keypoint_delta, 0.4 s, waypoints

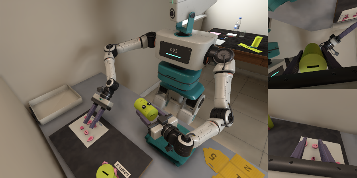R -284 620 478, -51 54 -67, -79 1 61, 44. L 31 524 484, -50 14 85, -86 0 -51, 69. Base. Camera 715, -3 62 78, 100 5 0

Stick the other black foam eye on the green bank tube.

R488523500483501507490500514 L500500500504500503496500498 B500500500
